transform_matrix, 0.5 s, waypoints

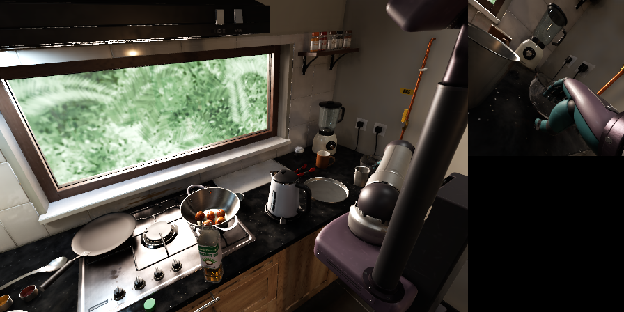R 388 -677 38, 51 -22 -83, 77 -32 55, 52, tips 15 13 124, 21 81 125, 4 80 125, -12 81 121, -27 83 109. Base. Camera -193 620 790, 78 -43 -46, -51 -86 -5
matrix: 0.387 0.769 0.509 0.388 0.922 -0.322 -0.215 -0.677 -0.001 0.553 -0.833 0.038; gripper: 0.052; thumb: 0.015 0.013 0.124; index: 0.021 0.081 0.125; middle: 0.004 0.080 0.125; ring: -0.012 0.081 0.121; little: -0.027 0.083 0.109
base: 0.000 0.000 0.000

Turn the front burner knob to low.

matrix: 0.412 0.743 0.528 0.371 0.911 -0.337 -0.237 -0.632 0.002 0.578 -0.816 0.176
